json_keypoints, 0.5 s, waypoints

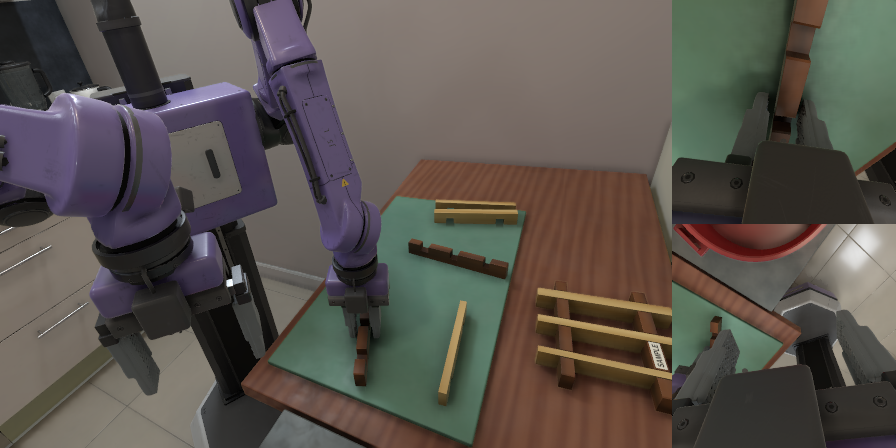R 536 -55 237, 0 1 -100, -21 -98 -1, 94. L 424 181 29, 0 0 -100, -60 -80 0, 30. Base. Camera 835 -24 520, -78 35 -52, 48 87 -14
{"right": {"points": [536.2, -55.4, 356.6, 547.7, 1.0, 236.9, 524.3, -110.6, 236.4]}, "left": {"points": [424.2, 180.5, 148.9, 409.2, 161.0, 28.8, 439.0, 200.6, 28.9]}, "base": [0.0, 0.0, 0.000]}

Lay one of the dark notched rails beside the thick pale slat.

{"right": {"points": [536.2, -55.7, 356.9, 547.7, 0.8, 237.2, 524.4, -110.8, 236.6]}, "left": {"points": [423.8, 180.9, 148.0, 417.8, 173.1, 28.0, 429.8, 189.1, 28.0]}, "base": [0.1, 0.0, 0.000]}
